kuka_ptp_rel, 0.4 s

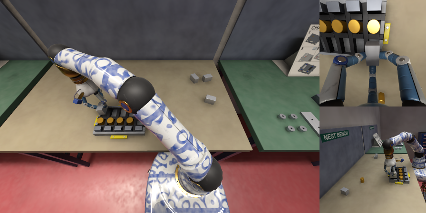R joints -54 44 6 52 -4 95 -3, 361 449 937, -10 -15 -98, 47 86 -18, 31, tips 0 -25 146, 21 12 146, -18 10 145. Torso joints 402. Base. Head 0 55. Camera 12 151 1416, 57 0 -82, 0 -100 0

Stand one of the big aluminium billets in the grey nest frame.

PTP_REL {A1 0.16, A2 0.55, A3 -0.03, A4 -0.02, A5 0.76, A6 0.39, A7 1.28}
GRIP(16.4)
